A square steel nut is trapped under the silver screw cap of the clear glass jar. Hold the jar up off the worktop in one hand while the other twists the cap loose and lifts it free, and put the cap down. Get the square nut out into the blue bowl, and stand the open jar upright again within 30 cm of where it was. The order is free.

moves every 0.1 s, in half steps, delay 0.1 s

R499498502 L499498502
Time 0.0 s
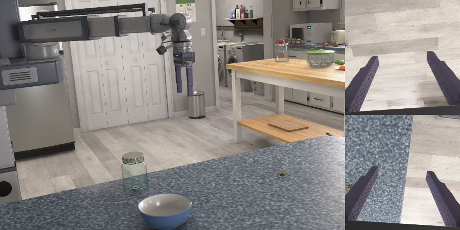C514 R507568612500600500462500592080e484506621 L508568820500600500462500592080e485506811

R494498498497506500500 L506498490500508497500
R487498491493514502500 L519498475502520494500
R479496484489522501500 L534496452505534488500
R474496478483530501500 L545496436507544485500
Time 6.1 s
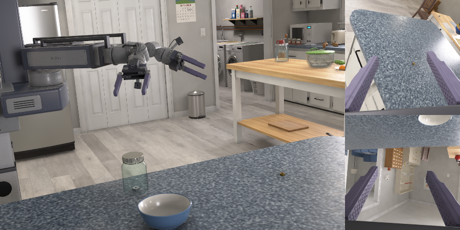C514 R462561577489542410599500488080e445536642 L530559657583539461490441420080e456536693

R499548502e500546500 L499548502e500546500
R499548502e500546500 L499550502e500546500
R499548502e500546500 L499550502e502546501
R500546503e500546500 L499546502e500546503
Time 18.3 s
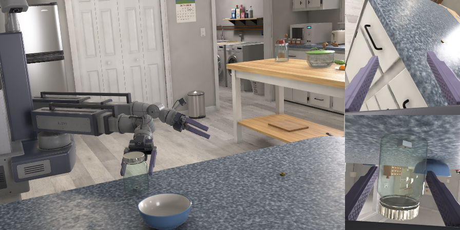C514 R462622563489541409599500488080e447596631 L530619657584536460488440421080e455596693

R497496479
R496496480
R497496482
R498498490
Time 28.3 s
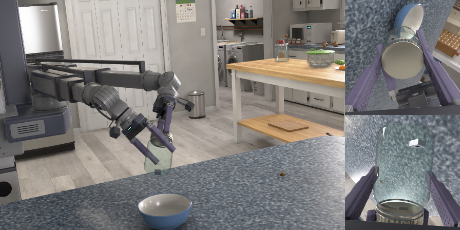C514 R488604548565576493438558553077e433556574 L486592558486558420545431443067e476556625

L500490503512442584500
L500492503512438587500
L500494503513438588500
L500494503513438588500
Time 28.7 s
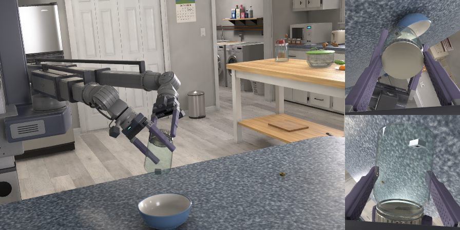C514 R488603548566575491440559553077e433556575 L486592558486557419592478469067e476556626

L502494501513438588500
L502494501513438588500
L502494501513440588500
L502494501513438588500
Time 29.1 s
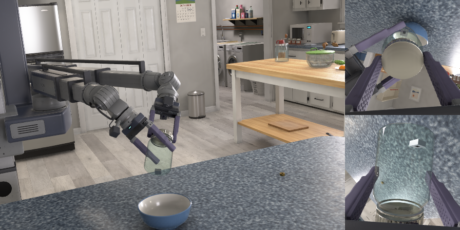C514 R488603548566575491440560553077e433556575 L486592558486557419591540512067e476556626

L502492501513438588500
L502492501513438588500
L502492501513438588500
L503494503513438588500
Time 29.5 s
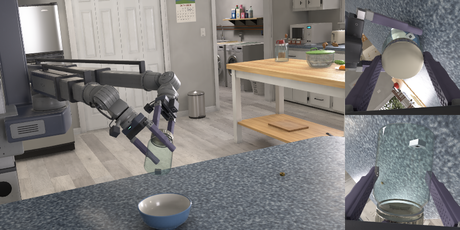C514 R488603548565575490440560553077e433556575 L485592558486557419537579549067e476556626

L503494503515440587500
L503494503513440586500
L503494503515438587500
L503494503515438587500
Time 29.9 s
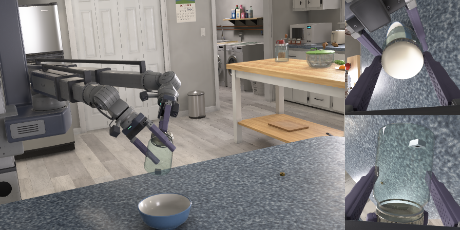C514 R488603548565575490439560552077e433556576 L486592558485557419463573558067e476556626

L503494503515438587500
L503494503515438587500
L503494503515438587500
L503494505515438587500
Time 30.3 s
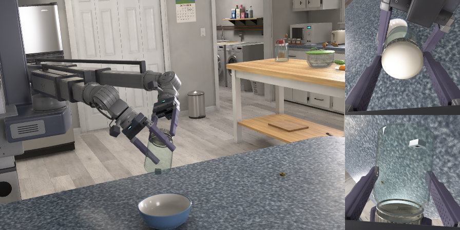C514 R488603548566575490439560552077e433556576 L486591558485556419409524534067e476556626

L503492505515438587500
L502492507513438588500
L502492507513438588500
L502492507511452570500
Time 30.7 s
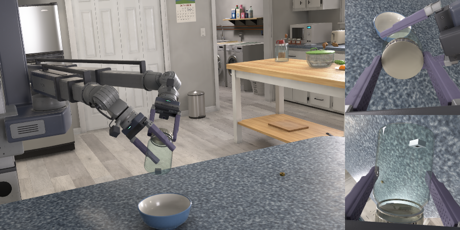C514 R488603549566575491440560553077e433556576 L486591558485556418408462491067e476556627

L500494506505476536500
hold
hold
hold
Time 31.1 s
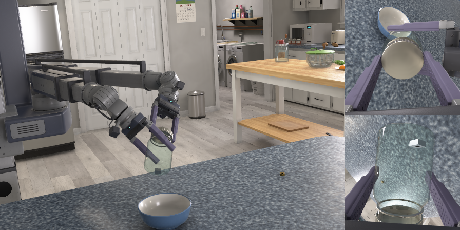C514 R488603548566575491440560553077e433556575 L486590559485555418422442475067e476556628

hold
hold
L500496503
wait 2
L501492514499498502500
L502490525497496503500
L501500538502494501500
R498494496498502499500 L497512543508492499500
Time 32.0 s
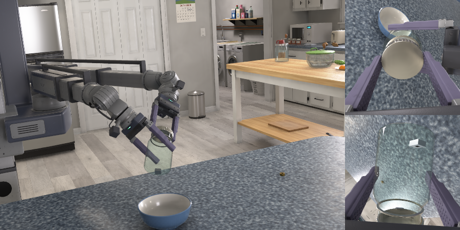C514 R488603548566575491440560553077e433556575 L486590561486554417423441475067e476556630

R496492468496514499500 L494526543515494498500
R494488434491528498500 L493532539519496493500
R489484409487538497500 L494538534523496491500
R484476399484542494500 L495540533525496490500
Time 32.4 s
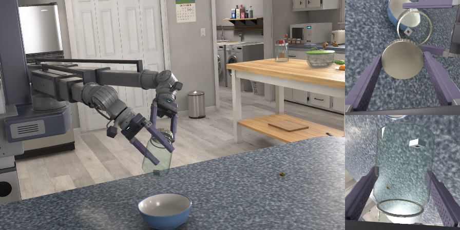C514 R488602541566573483446562557077e433556574 L486595569491562422423446466067e472556635

R481468396482542490500 L495540533528498490500
R482462399479540487500 L495538533528500490500
R482456402479538484500 L498536533528500490500
R479450408479536482500 L501534533528500490500
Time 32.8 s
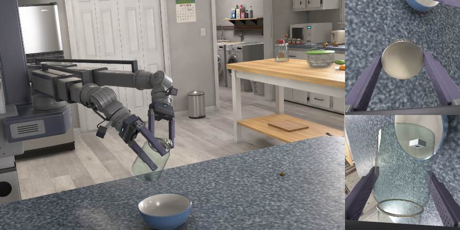C514 R484597520561566456468572562077e433556569 L485603576497576435420459456067e468556634

R478442409477534480500 L502534534529500491500
R477436414476532479500 L502532534532502494500
R479430421476528476500 L503532537535502493500
R481426428474524475500 L506530539538502493500
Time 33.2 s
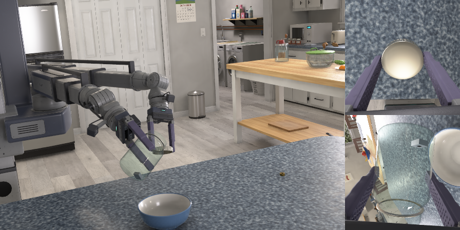C514 R480587500555549432493583555077e433556564 L485611582502588452418474449067e465556630

R482426439476520476500 L504524541540502497500
R485428450477516475500 L506520539540504500500
R489438464481512479500 L505514536538504502500
R493450475485508484500 L504508532534502503500
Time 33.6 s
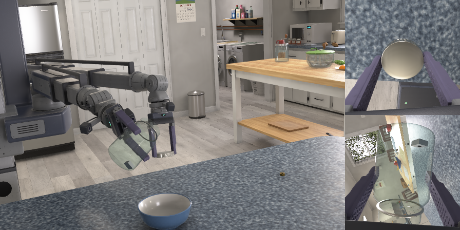C514 R476572485550525417518591538077e432556559 L486618591503598481416493446067e467556620

R495462485488504489500 L500502527527500505500
R497474492492502493500 L500498518519500506500
R497484497 L499496510510502504500
hold
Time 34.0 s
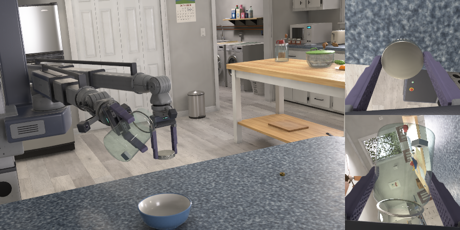C514 R475566482549515414526591531077e432556558 L487619595500600498416499446067e469556615

hold
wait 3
R502494504
hold
hold
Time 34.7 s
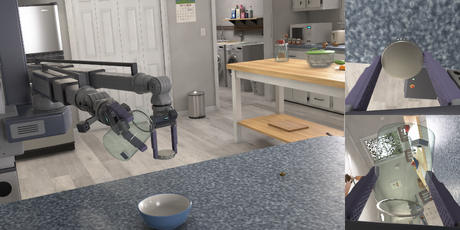C514 R475566482549515414526591531077e432556558 L486619596500600500415500447067e469556614

hold
R500498503 L500500503
R500510503e503516497 L500512503e501516498
R500528503e503532497 L500530503e501532498
R500544503e503544497 L500546503e500544497
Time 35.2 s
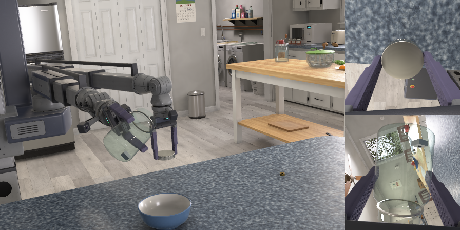C514 R475567482549515414526591531077e432557558 L487620596500600500416500447067e469557614

R500550503e503546497 L500554503e500546497
R500550503e503546497 L500554503e500546497
R500542503e503546497 L499550502e500546497
R500530503e501544498 L499540502e500544497
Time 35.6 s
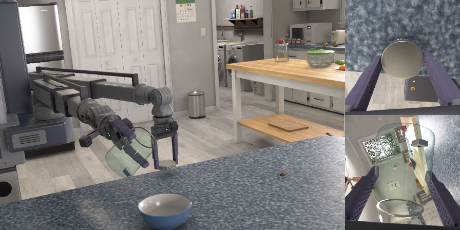C514 R475578482549516414526591532077e432567558 L487630596500600500416500447067e469567614

R500514503e501526498 L499522502e500526497
hold
hold
hold
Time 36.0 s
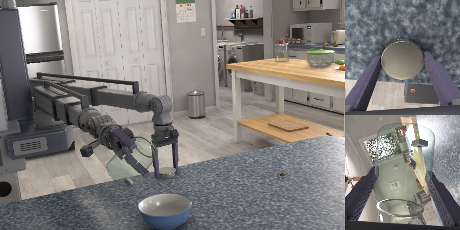C514 R475582482549515414526591531077e432572558 L486636596500600500416500447067e469572614

hold
L500496503
hold
R500496503 L500500503
R500500503 L500502503
R500494503 L500496503
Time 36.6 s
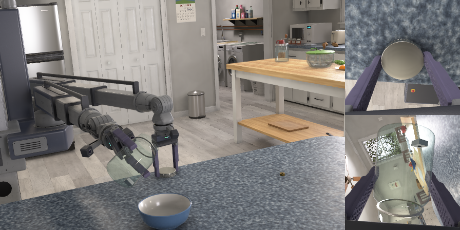C514 R475582482549515414526591531077e432573558 L486636596500600500415500447067e469573614

hold
hold
hold
hold
L499496502500500500513
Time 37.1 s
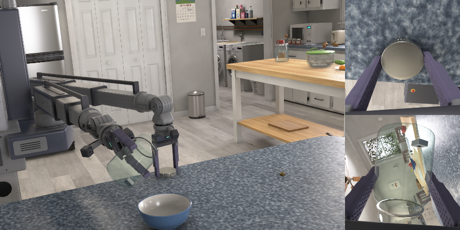C514 R475582482549515414526591531077e432573558 L486636596500600500415500447067e469573614

hold
hold
hold
L502496501
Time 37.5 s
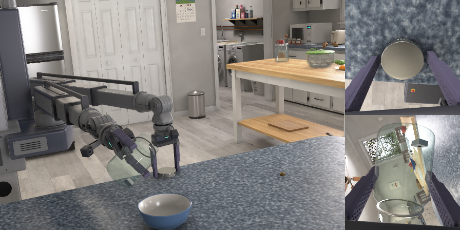C514 R475582482549515414526591531077e432573558 L486636596500600500416500447080e469573614

L507496495495500496500
L515496489491500492500
L521494481485500487500
L529490472480500480500
